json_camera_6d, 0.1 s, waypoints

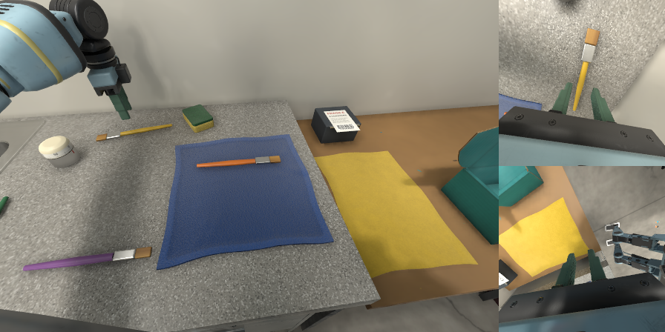R 360 70 271, -1 68 74, -12 73 -67, 24. L -334 -150 574, 0 68 73, -28 -70 66, 36. Base. Head 7 47. Camera 832, 0 -68 -73
{"right": {"position": [0.360, 0.070, 0.271], "rotation": [0.992, 0.096, -0.078, -0.124, 0.730, -0.673], "gripper": 0.024}, "left": {"position": [-0.334, -0.150, 0.574], "rotation": [-0.960, 0.206, -0.188, -0.279, -0.701, 0.657], "gripper": 0.036}, "base": [0.000, 0.000, 0.000], "head": [0.121, 0.821]}

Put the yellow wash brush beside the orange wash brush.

{"right": {"position": [0.360, 0.070, 0.273], "rotation": [0.991, 0.099, -0.085, -0.130, 0.729, -0.672], "gripper": 0.024}, "left": {"position": [-0.335, -0.126, 0.602], "rotation": [-0.960, 0.206, -0.189, -0.279, -0.702, 0.656], "gripper": 0.036}, "base": [0.000, 0.000, 0.000], "head": [0.121, 0.824]}
